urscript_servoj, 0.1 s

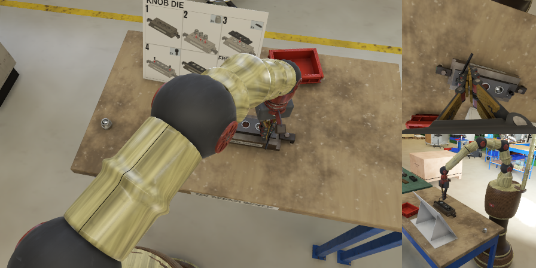R joints 30 20 54 59 0 46 -44, 585 -314 89, 1 0 -100, -24 97 0, 0. Torso joints 310. Base. Camera 89 -196 968, 47 8 -88, 13 -99 -2
servoj([0.5183, 0.3535, 0.9424, 1.0302, 0.0041, 0.8072, -0.7641])
rq_move(255)
set_torso([0.310])
set_base([0.000, 0.000, 0.0000])

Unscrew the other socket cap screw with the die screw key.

servoj([0.5819, 0.4231, 0.8969, 0.9736, 0.0053, 0.8496, -0.8807])
rq_move(254)
set_base([0.000, 0.000, 0.0001])
